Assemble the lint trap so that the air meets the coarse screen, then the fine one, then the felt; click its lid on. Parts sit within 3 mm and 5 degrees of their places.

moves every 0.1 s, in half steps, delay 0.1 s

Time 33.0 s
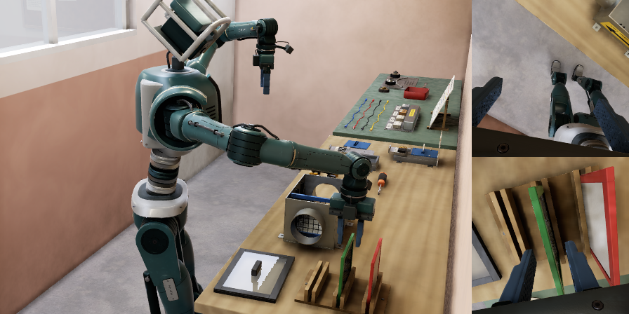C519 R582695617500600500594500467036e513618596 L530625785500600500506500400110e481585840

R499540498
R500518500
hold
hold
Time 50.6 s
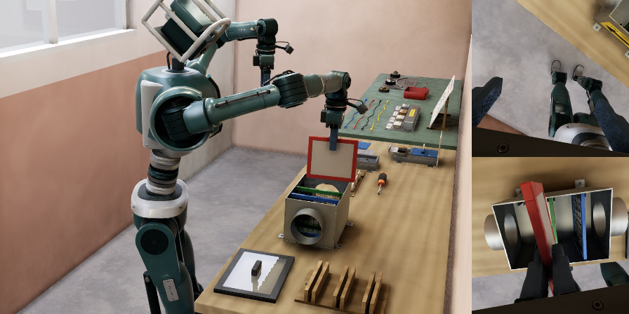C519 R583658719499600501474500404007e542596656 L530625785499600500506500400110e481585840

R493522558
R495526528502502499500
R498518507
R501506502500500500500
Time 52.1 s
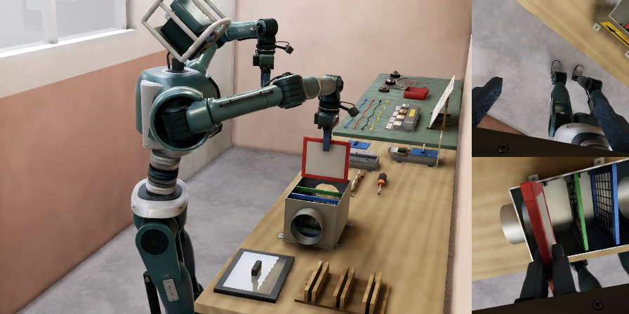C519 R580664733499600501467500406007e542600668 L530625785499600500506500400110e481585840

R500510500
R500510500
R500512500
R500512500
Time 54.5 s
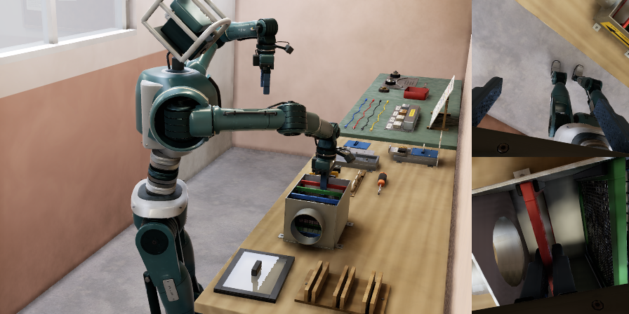C519 R580703733499600501467500406007e545621672 L530625785499600500506500400110e481585840

R500500500498500501523
hold
hold
R500500500
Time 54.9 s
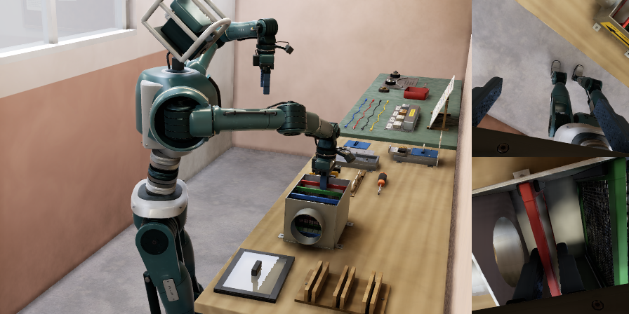C519 R580703733499600500467499406026e545621672 L530625785499600500506500400110e481585840

hold
hold
hold
hold
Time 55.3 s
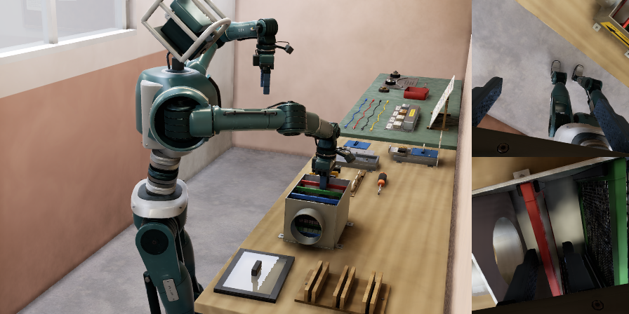C519 R580703733499600500467499406030e545621672 L530625785499600500506500400110e481585840

R500490500
R500472500
R499446498
R497422497502498499500
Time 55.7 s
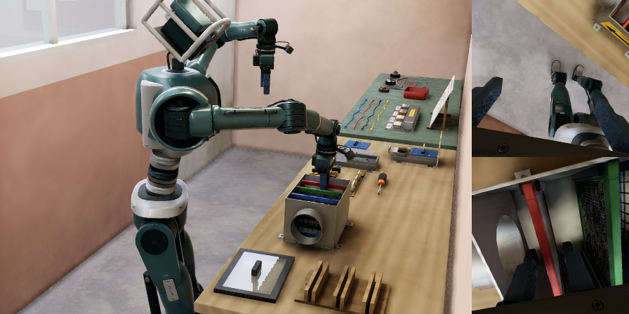C519 R580697733499600500467500406030e545618671 L530625785499600500506500400110e481585840

R490414484500492500520
R478416465500482500500
R466438443500472500500
R458468430500466500500e492460417
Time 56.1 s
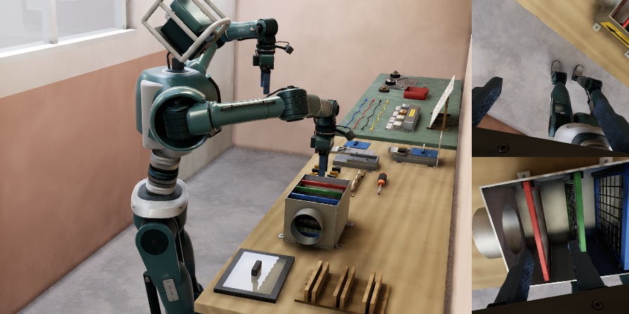C519 R576680726500600500479500402050e544606660 L530625785499600500506500400110e481585840

R454492423498464501500e488472418
R454502421499462502500
R454504423499462502500
R453506419500462500500
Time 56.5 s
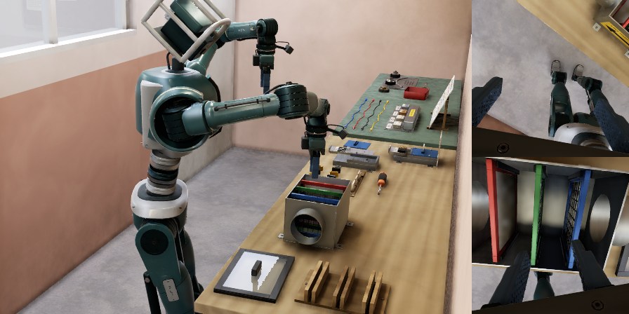C519 R566679709500600500507500400050e541602642 L530625785499600500506500400110e481586840

R452512422500464500500
R454516423498464501500
R454518423498462501500
R455524425499462502500
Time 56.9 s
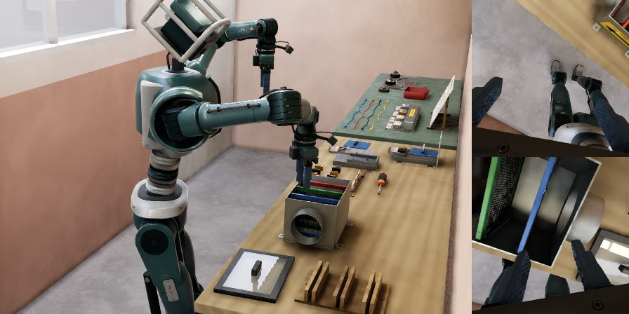C519 R557681695500600500530500405050e537602629 L530625785499600500506500400110e481586840

R455530425501462502500e461508432
R457534427500464500500e460514438
R458538429500464500500e456520435
R459544432498464501500
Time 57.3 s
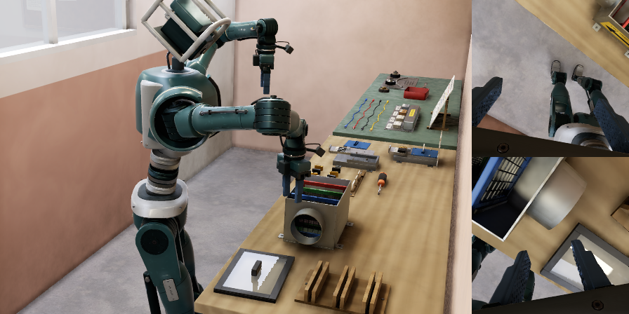C519 R547689677500600500558500419050e526606610 L530625785499600500506500400110e481585840

R461548434498462501500
R462550436498462501500e452540447
R462552438500464500500e444550445
R462554436500464500500e436552447
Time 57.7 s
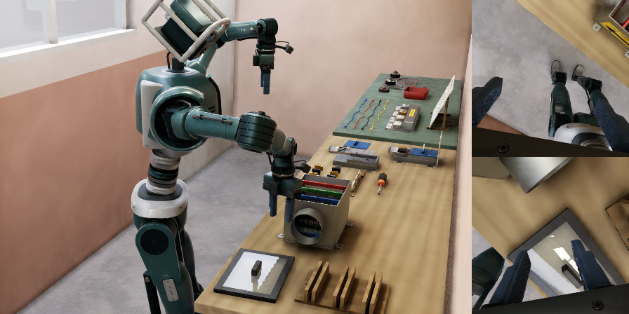C519 R539698665500600500576500435050e519611601 L530625785500600500506500400110e481585840

R462554436500462500500e431546450
R462552436500462500500e430540457
R462554436498464501500e426532462
R462554436498468501500e428530470
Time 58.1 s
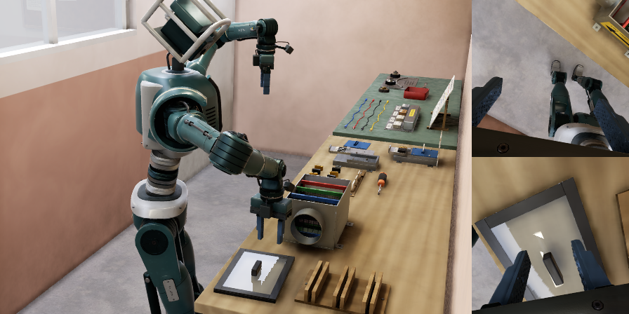C519 R530711649500600500592500462050e500623588 L530625785499600500506500400110e481586840

R465548441500476500500
R473536455500488500500
R484522473500496500500
hold
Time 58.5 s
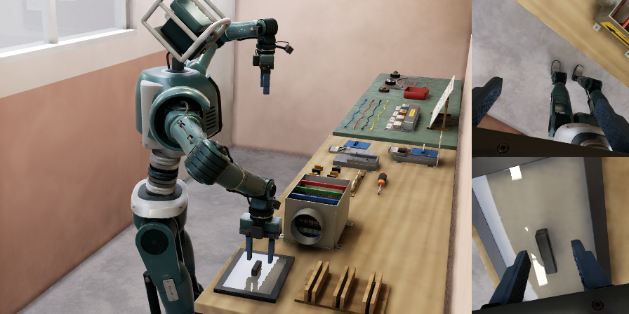C519 R524719640500600500596500472050e489625585 L530625785499600500506500400110e481585840

R499502498
hold
hold
R496512499
R491524498499498502488
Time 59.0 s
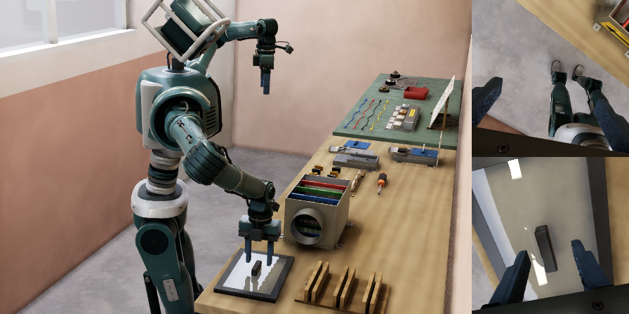C519 R524720639500600500596500472050e489626585 L530625785499600500506500400110e481585840

R491530498e507514502
R498526499e507512502
R499516498
hold
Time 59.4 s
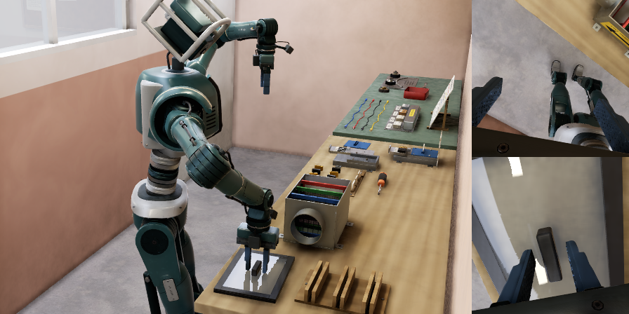C519 R522725639499600500596501473038e491628585 L530625785499600500506500400110e481585840

hold
R498500501500500500462
hold
hold
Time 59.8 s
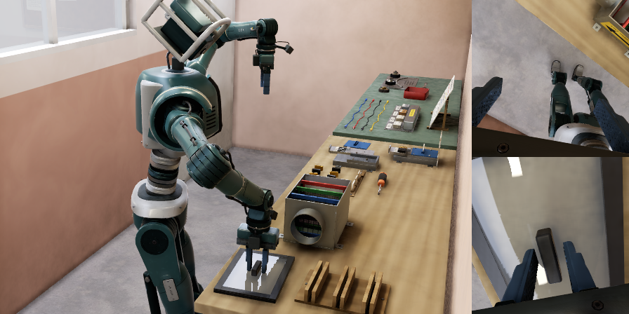C519 R522725639499600500596501473023e491628585 L530625785499600500506500400110e481585840

hold
hold
hold
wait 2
R500480500
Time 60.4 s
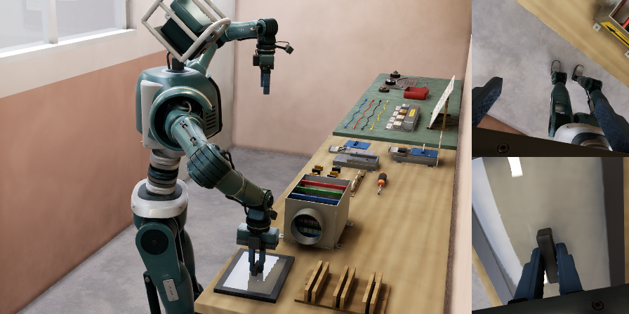C519 R522725639499600500596501473015e491628585 L530625785499600500506500400110e481585840

R500458500
R502430499
R504408499
R517396495
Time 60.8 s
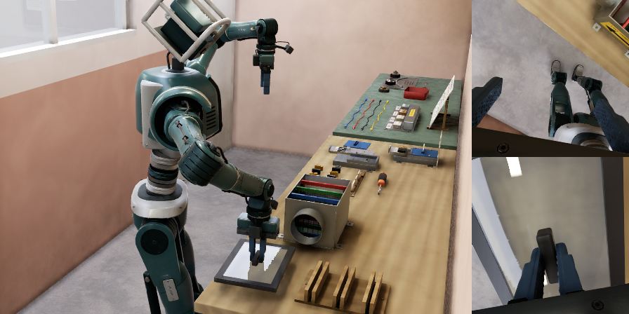C519 R523711639499600500596501473015e484625583 L530625785499600500506500400110e481585840

R532396489
R548404485
R560410484
R569420504500502500500
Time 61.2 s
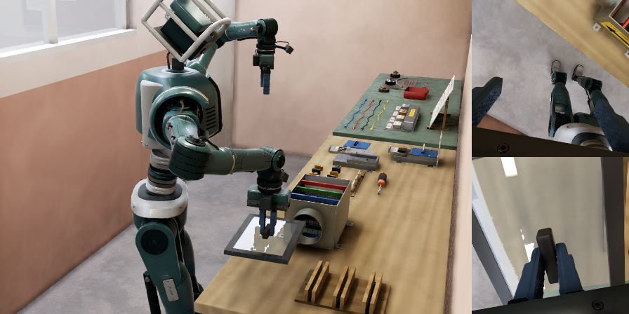C519 R531693636499600500596501473015e481623583 L530625785499600500506500400110e481585840

R572432530
R569452562500502500500e598476532
R560472585e607472542
R549488599499502498500e605480550
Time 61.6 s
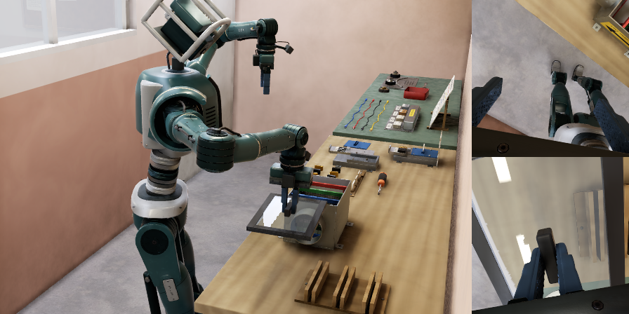C519 R546680645498600500596502472015e495619586 L530625785499600500506501400110e481585840

R543496604e602482562
R541500607502502499500
R541500605
R541500607500502500500
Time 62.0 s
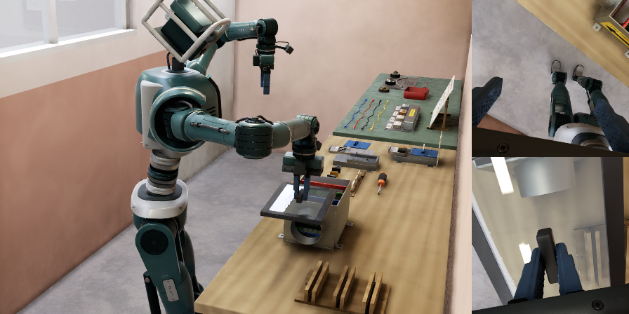C519 R556680670498600500595502470015e522615604 L530625785499600500506500400110e481585840

R540500603499504498500
R541498605
R541500605502502499500
R541500605502502499500
